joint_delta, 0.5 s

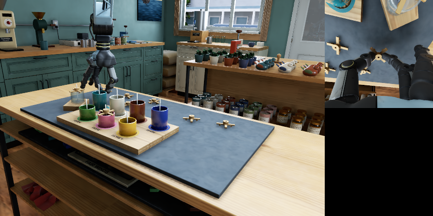R joints 13 56 45 93 133 -50 132, 749 223 75, 0 3 -100, -14 99 3, 15, tips 0 -21 176, 30 102 173, 0 17 178, -30 108 170. Torso joints 574. Camera -6 -642 365, 77 54 -32, 58 -81 3

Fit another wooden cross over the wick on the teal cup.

R614421594602511461295485t500505498i500500500m500492497r500504497
